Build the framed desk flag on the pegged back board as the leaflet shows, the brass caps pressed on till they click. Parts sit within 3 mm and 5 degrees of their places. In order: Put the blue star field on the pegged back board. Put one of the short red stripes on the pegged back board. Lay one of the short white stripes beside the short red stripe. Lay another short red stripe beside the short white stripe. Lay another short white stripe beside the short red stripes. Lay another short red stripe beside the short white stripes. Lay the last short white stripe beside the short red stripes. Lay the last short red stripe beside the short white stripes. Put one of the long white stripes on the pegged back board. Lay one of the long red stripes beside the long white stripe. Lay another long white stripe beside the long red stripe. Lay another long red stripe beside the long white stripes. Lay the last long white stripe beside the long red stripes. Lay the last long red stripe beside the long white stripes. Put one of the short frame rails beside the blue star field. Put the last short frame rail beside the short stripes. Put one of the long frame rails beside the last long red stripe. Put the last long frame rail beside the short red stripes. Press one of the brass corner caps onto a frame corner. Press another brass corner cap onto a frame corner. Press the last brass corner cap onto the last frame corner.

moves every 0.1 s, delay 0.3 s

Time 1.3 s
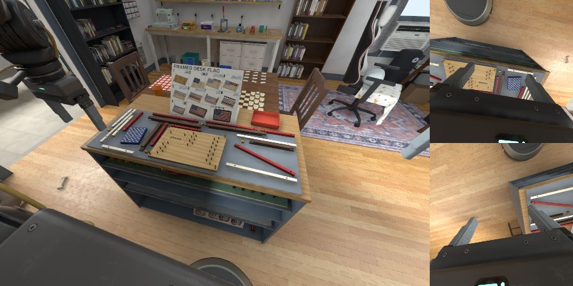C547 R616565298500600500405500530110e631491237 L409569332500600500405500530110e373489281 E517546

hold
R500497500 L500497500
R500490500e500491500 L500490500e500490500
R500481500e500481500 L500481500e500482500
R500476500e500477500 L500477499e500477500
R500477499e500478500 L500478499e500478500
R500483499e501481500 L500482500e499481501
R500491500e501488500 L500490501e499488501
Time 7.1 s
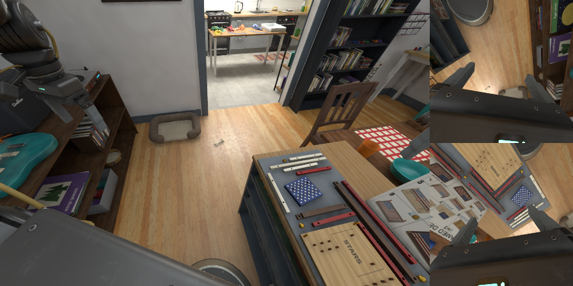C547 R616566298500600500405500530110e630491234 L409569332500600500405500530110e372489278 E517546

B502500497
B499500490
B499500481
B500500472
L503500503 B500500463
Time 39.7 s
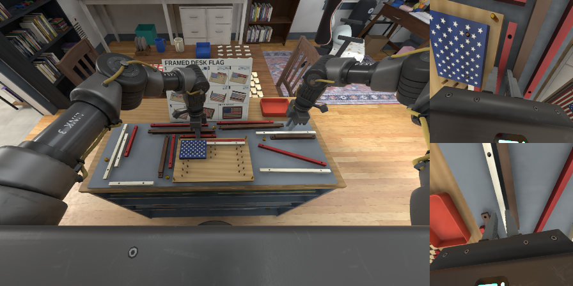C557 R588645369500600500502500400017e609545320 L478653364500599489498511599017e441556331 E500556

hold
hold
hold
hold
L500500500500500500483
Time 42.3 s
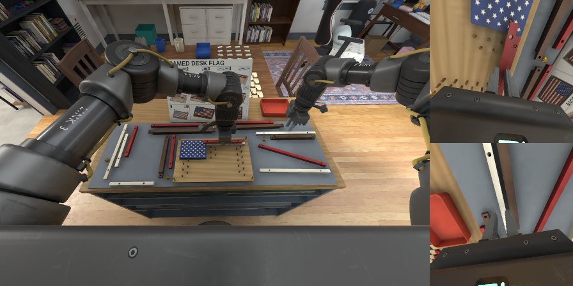C557 R588646369500600500502500400017e609545320 L509644348499599512498488599012e454550329 E500556

hold
hold
hold
hold
L500503500
L500505500
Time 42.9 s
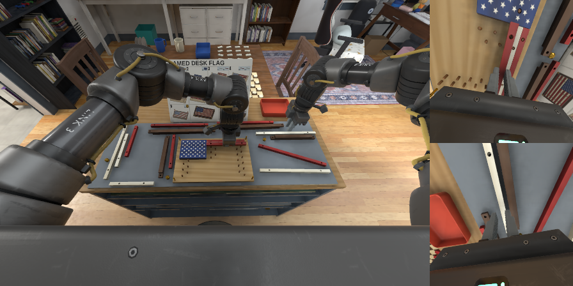C557 R588646369500600500502500400017e610545320 L512645346499599512498488599012e458551328 E500556

L500506500
L499505500499500500500
L499505501495500500500
L500505501490500500500
L500505501492500500500
L500505501
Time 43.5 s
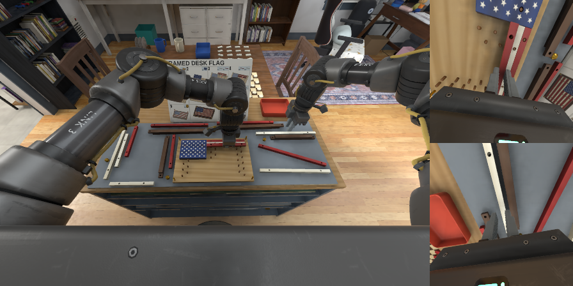C557 R588646369500600500502500400017e610545320 L512647346499599511498489599012e458553328 E500556

hold
L499501500
hold
hold
L500500500
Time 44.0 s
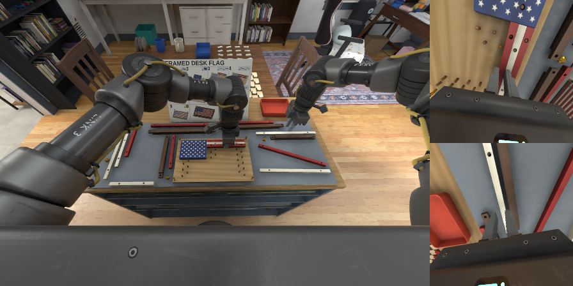C557 R588646369500600500502500400017e610545320 L512649346499600501498499600012e460555328 E500556

hold
hold
L500500500500500500510
L500500500500500500507
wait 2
L498497500
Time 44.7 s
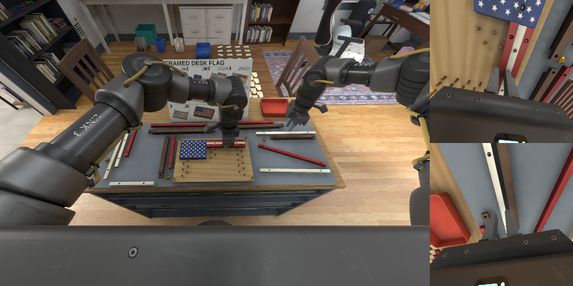C557 R588646369500600500502500400017e610545320 L512650346499600501498499600012e460555328 E500556

L496492500500501500500
L488490500500504501500
L477492499500509502500
L467496499500512502504
L460498499499514502500
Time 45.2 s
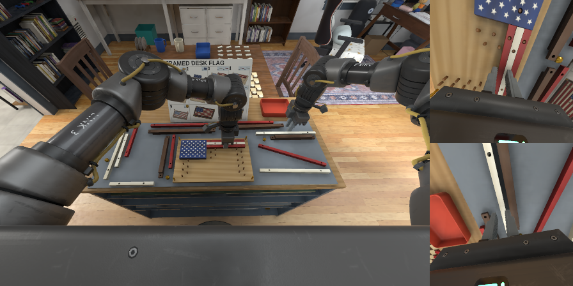C557 R588646369500600500502500400017e609545320 L510648346499600502499498600019e458554328 E500556

L456499499499515503500e466490506
L456499499499516503500e467488504
L457499499498516503494e469488502
L457499499498516503500
L457500499498515503500
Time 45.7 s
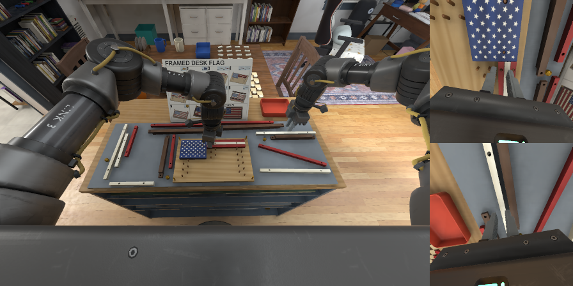C557 R588645369500600500502500400017e610545320 L494646346496600502520499598023e445549331 E500556

L456500499498515503500
L457500499498516503500
L457500499498516503500
L457500499498515503500
L457500499498515502500
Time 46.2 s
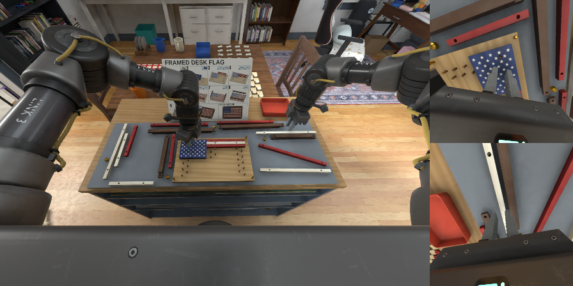C557 R588645369500600500502500400017e610545320 L469645345491600501549504587017e428544331 E500556

L456499499498516503500e470489493
L457500499498515503500e475490493
L458499499497515503500e472498492
L458500499497515503500e467504490
L456500499497515503500
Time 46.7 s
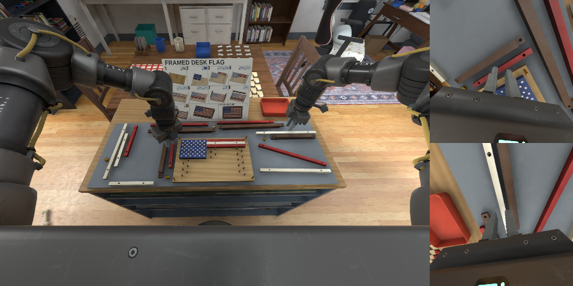C557 R588645369500600500502500400017e610545320 L446645345486599501572510569017e412541328 E500556

L456500499497515502500
L457499499497516502500e472498487
L457500498497516503500e471505486
L457500498497515503500e471504485
L456500499496515503500
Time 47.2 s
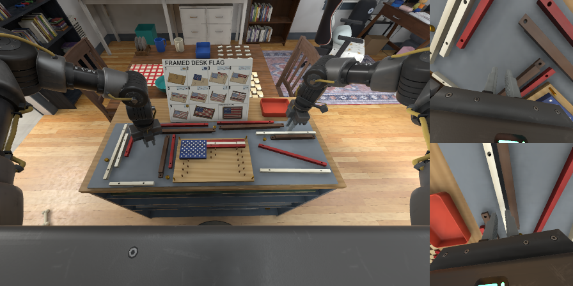C557 R588645369500600500502500400017e610545320 L424645344482598500587516546017e396540323 E500556

L458500500496515503500
L462500499497514502500e479503486
L467500499497512502500e479507486
L473500499497509502500
L480501500498507502500
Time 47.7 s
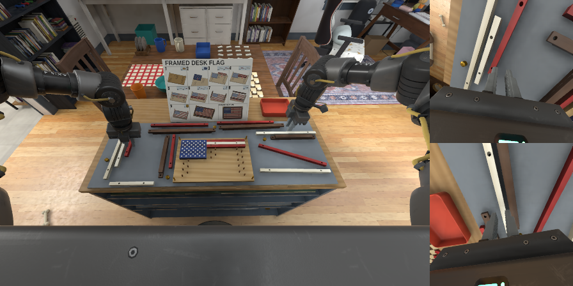C557 R588645369500600500502500400017e610545320 L402645344477597499595523520017e382541315 E500556

L486501500499505501500
L492500500
hold
hold
hold
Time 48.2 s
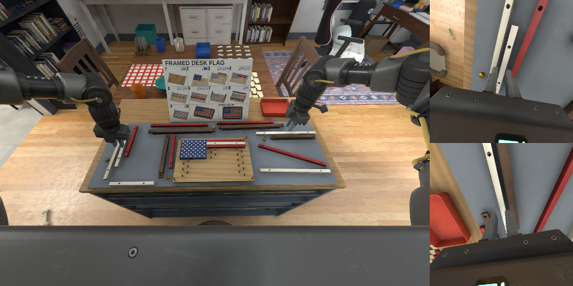C557 R588646369500600500502500400017e610545320 L390646344475597499597525505017e375543310 E500556

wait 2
L500507500
L500514499
L500516499
L500514500e502512502
L500511500e498513499
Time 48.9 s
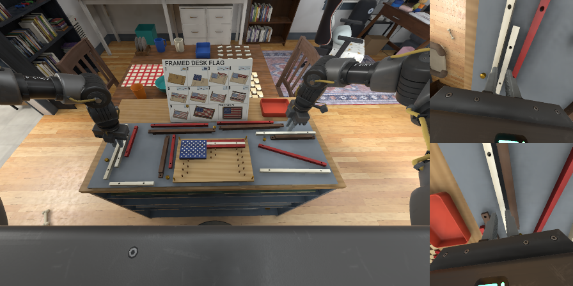C557 R588645369500600500502500400017e610545320 L390647344475597499597526505017e374543310 E500556

L501508500e497512499
L501504500500500497500
L502501500501500493500
L502500500501500489500
L501500500501500485500
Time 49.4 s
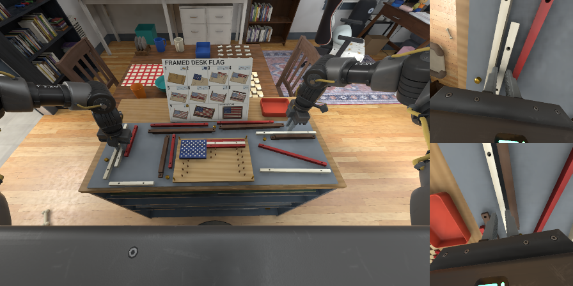C557 R588645369500600500502500400017e610545320 L390653343475597499597526505017e374549310 E500556

L500500500501500485500
L499500500501501488500
hold
L501500500500500498500
hold
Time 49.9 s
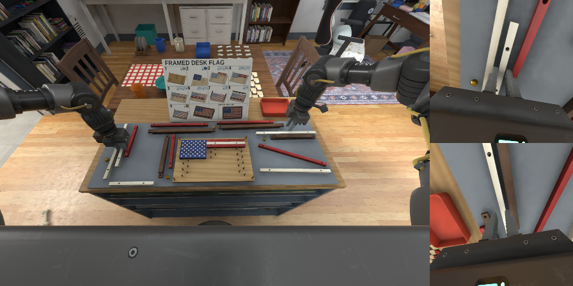C557 R588645369500600500502500400017e610545320 L390654344491600500599509506017e366550303 E500556

hold
hold
L499500500500500500483
hold
hold
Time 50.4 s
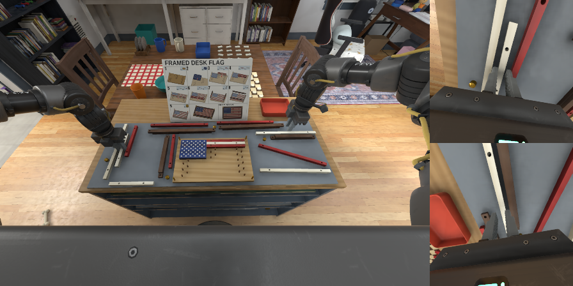C557 R588645369500600500502500400017e610545320 L391654344500600500600500505017e364550300 E500556

hold
L500498499
L500491499
L502483500500499500500
L512476500500496500500
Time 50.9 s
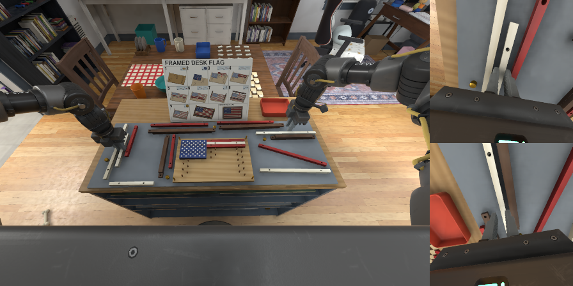C557 R588645369500600500502500400017e610545320 L390654344500600500600500505012e364550300 E500556

L524474500501492500500
L537478500501487500500
L545486499501484500500e517494517
L548493499501483500500e523495522
L548498500501483500500
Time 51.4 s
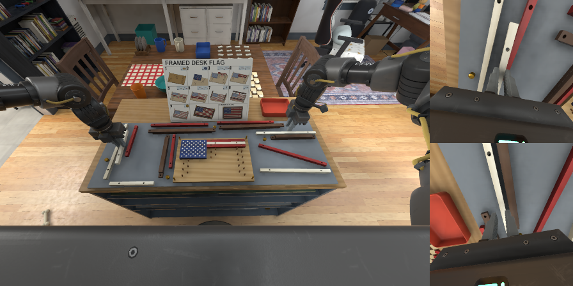C557 R588645369500600500502500400017e610545320 L395645344500600501599500511012e364546300 E500556

L549500499501482499500
L547501499501482499500
L548500499502482499500
L548500499502483499500
L548499499501483499500
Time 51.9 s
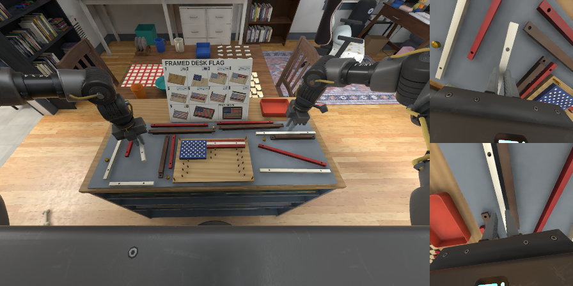C557 R588646369500600500502500400017e610545320 L419641343499600503592500540012e375545311 E500556

L548500499501483499500e538502520
L547500500501483499500
L548499500502482499500
L548499499502482499500e544494516
L548500499502483498500e546492513
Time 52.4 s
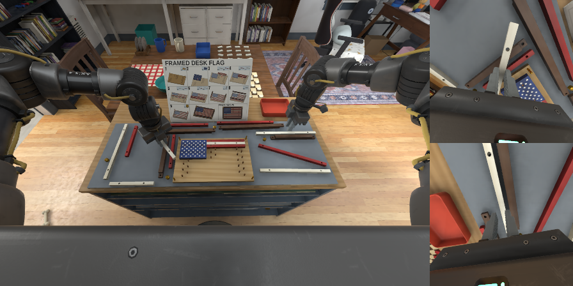C557 R588645369500600500502500400017e610545320 L445641343499600505574497567012e393547322 E500556

L547500499502483498500
L547501498501483498500
L548498500501482498500
L547500499501482499500e549494504
L548500499502483499500e552493501
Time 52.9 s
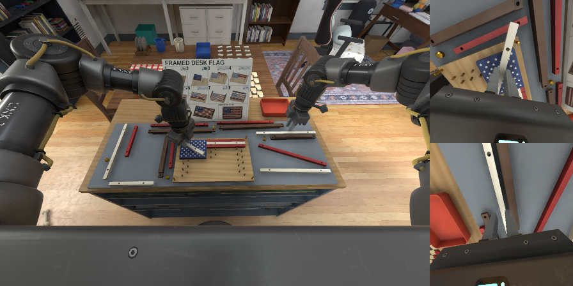C557 R588645369500600500502500400017e610545320 L469641343499600508550493587012e416546330 E500556

L548499499502483498500e549499498
L545501499502484498500
L540502500502486498500
L533504499501488498500
L526505499501490498500
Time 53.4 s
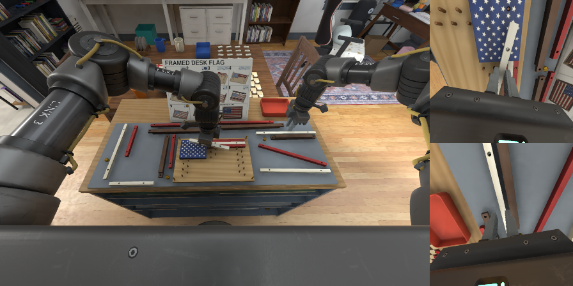C557 R588645369500600500502500400017e610545320 L492641343499599510523490597012e441547331 E500556

L517506499501494499500
L510506500501497499500
L504505500
L501502500500499500500
hold
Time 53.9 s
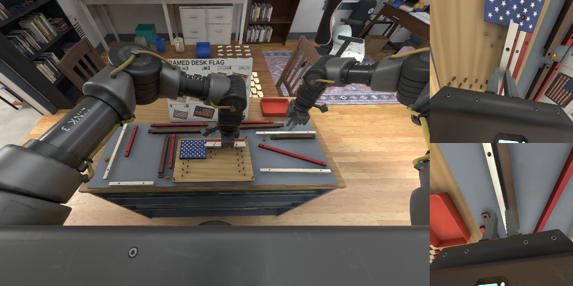C557 R588645369500600500502500400017e610545320 L511643342499599512499488599012e456551329 E500556

hold
hold
L499502500
L498505500
L499506500
L500505500499500500500
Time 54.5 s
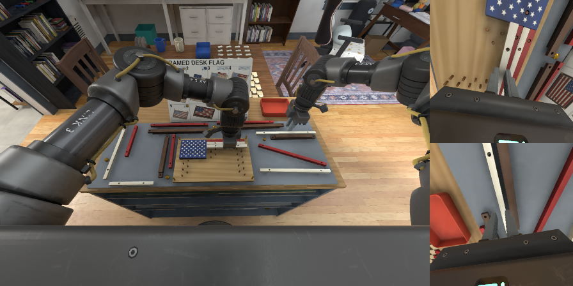C557 R588645369500600500502500400017e610545320 L512644343499599512498488599012e457552328 E500556

L500505501494500500500
L500505501490500500500
L500506501492500500500
L500505501
L500503500
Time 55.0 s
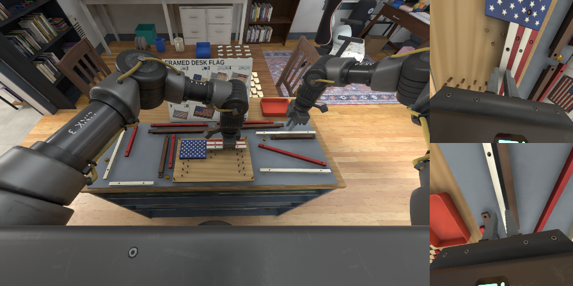C557 R588645369500600500502500400017e610545320 L512647343499600509498491600012e458554328 E500556

hold
hold
hold
L500500500500500500510
L500500500500500500507
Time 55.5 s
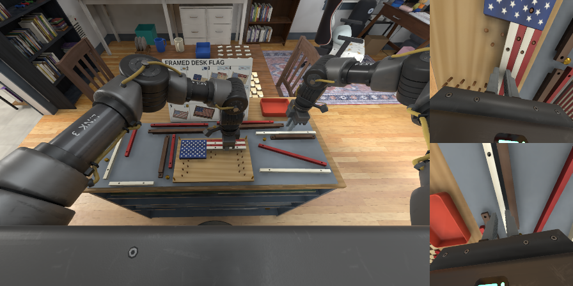C557 R588645369500600500502500400017e610545320 L512649343499600502498498600012e458556328 E500556

hold
hold
L498496500
L496490501500501500500
L487486502500505500500
L474487503500510500500
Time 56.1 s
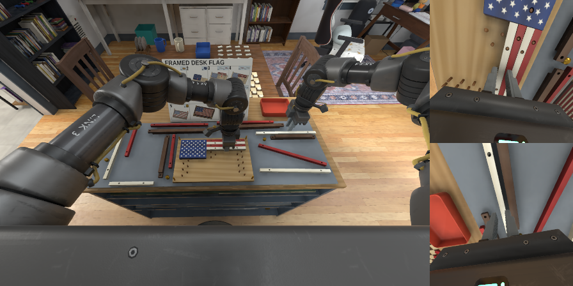C557 R588645369500600500502500400017e610545320 L512649343499600502498498600019e458556328 E500556

Re501500500 L463491504500514500500e464485507
L456494506500517500500e459486506
L452497506499519500500e455488505
L452499506499519500500
L452500505499518501500
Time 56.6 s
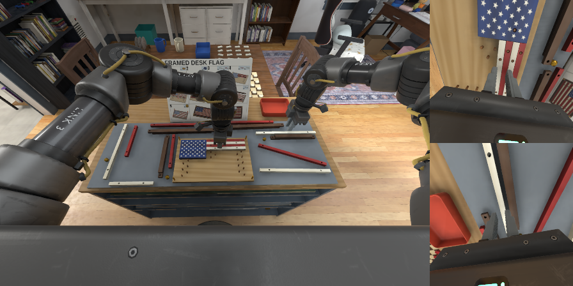C557 R588645369500600500502500400017e609545320 L504644344499600502508498600019e448550330 E500556

L453500505500518501500
L452500506500519500500
L452500506500519500500
L452500506499518500500e462491492
L452500506499518501500e463490491
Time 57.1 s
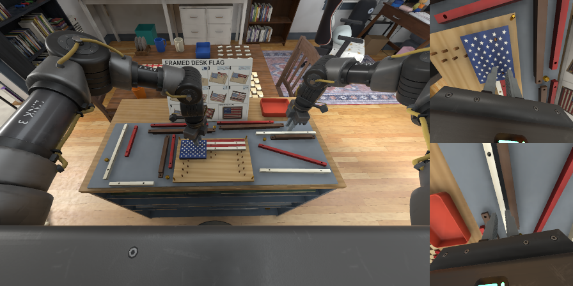C557 R588645369500600500502500400017e610545320 L477643347499600502543498590019e426546331 E500556

L453499506500518501500e466492490
L453499506500519500500e464493488
L452500505500519500500e467492487
L452500506500518500500e468493486
L453500506500518500500
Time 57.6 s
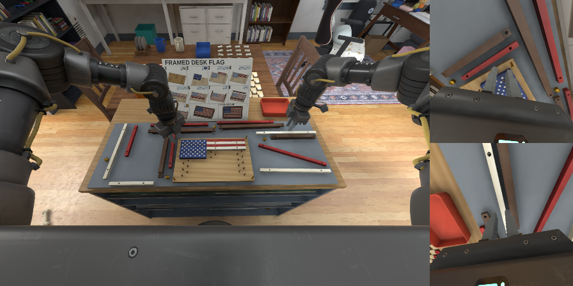C557 R588645369500600500502500400017e610545320 L452643350500600502571499571019e406542327 E500556

L453500505499519500500e470501485
L452499506499519501500e470504484
L452500506500519501500
L454501505500518500500e473506483
L457501505500517500500e479506486
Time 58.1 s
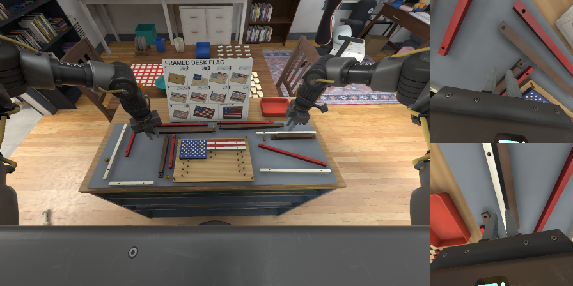C557 R588645369500600500502500400017e610545320 L427643353500600501590499543019e389539319 E500556

L462502504500515500500e483505488
L469503504500512500500e486507490
L478504503500509501500e491507494
L485504502500506501500e496507497
L492503501500503500500e499503499
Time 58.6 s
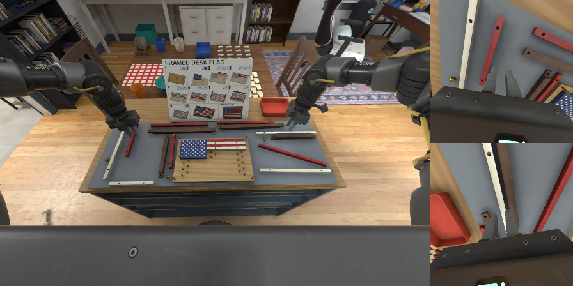C557 R588645369500600500502500400017e610545320 L404643356500600500599499513019e376542311 E500556

L497502500500501500500
hold
hold
hold
L500500500
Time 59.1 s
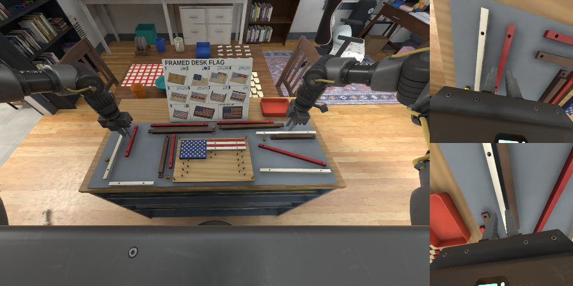C557 R588645369500600500502500400017e610545320 L397645357500600500600500503019e374544309 E500556

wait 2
L500506499
L500512499
L500514500
L500513501
L500512500
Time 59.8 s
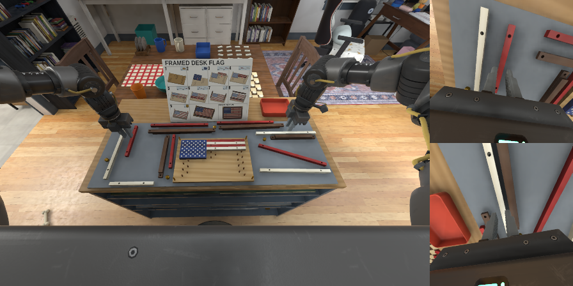C557 R588645369500600500502500400017e610545320 L397646357500600500600500503019e374545310 E500556

L500510500
L500507499
hold
L500501500
hold
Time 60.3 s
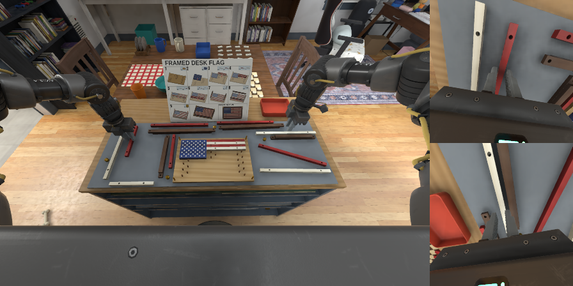C557 R588645369500600500502500400017e610545320 L397653357500600500600500503019e375549311 E500556

hold
hold
L500499500500500500481
hold
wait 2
L500496500
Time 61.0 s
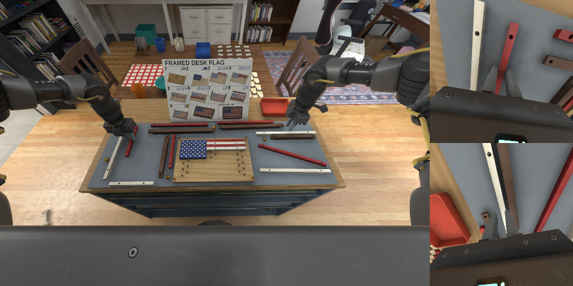C557 R588645369500600500502500400017e610545320 L397654357500600500600500503014e375550311 E500556

L501488500
L507479498500497500500
L518473496500493500500
L530474495501489500500
L539481494501485500500
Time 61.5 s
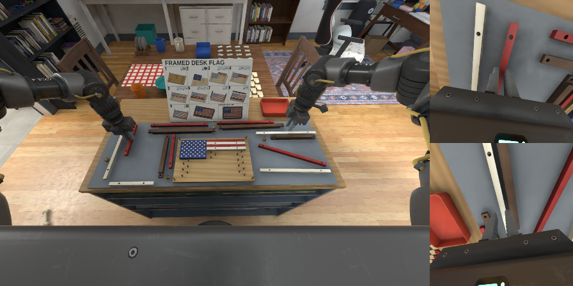C557 R588645369500600500502500400017e610545320 L397652357500600500600500503012e375549310 E500556

L544489493501483500500
L546496493501482500500e519499514
L545500493501482500500e521501515
L546500493501482499500e523504515
L545500492501483499500e525504515
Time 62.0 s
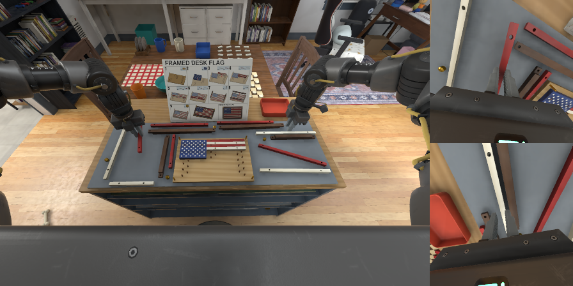C557 R588645369500600500502500400017e610545320 L415641354499600502596500528012e377544312 E500556

L546500492501483499500
L545500493501483499500
L545500493501482499500
L545500493502482499500
L545500492502482499500
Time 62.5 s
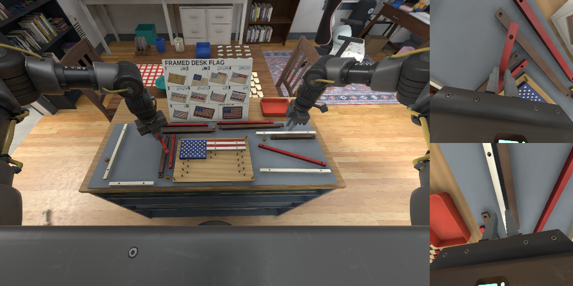C557 R588645369500600500502500400017e610545320 L439641350500600504583498556012e390545320 E500556

L546499492502482499500
L545500492501483499500e541497511
L546500493501483498500e543491510
L545499493501482498500e541495507
L545499493502482498500
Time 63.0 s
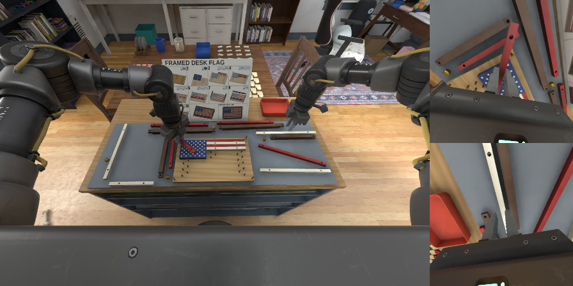C557 R588645369500600500502500400017e610545320 L463641347499600507560495580012e407548327 E500556

L544501492502483499500e542501504
L545498493502483498500e547492501
L544500493501483498500
L543501493501483498500
L540502493501484498500
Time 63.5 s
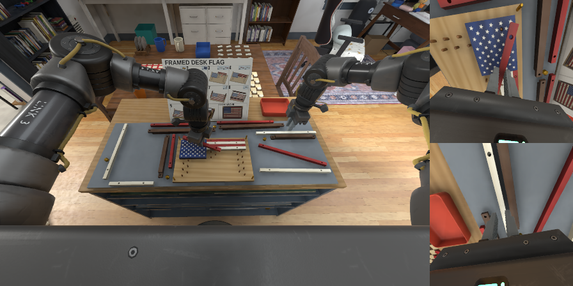C557 R588645369500600500502500400017e610545320 L487641343499600510532491594012e430547331 E500556

L536504494502486498500
L529505495501489499500
L521507496501492499500
L512508498501495499500
L505506499
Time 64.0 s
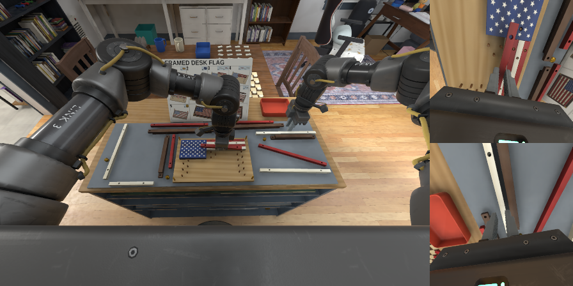C557 R588645369500600500502500400017e610545320 L507642340500599512504488599012e451549330 E500556

L501503500
hold
hold
hold
hold
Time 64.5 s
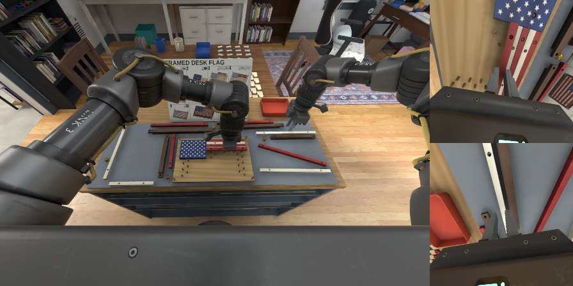C557 R588645369500600500502500400017e610545320 L512645339500599512498488599012e457552328 E500556

L500502500
L500504500
L500506499
L500506500499500500500
L500505501495500500500
L500505501491500500500
L500505501492500499500
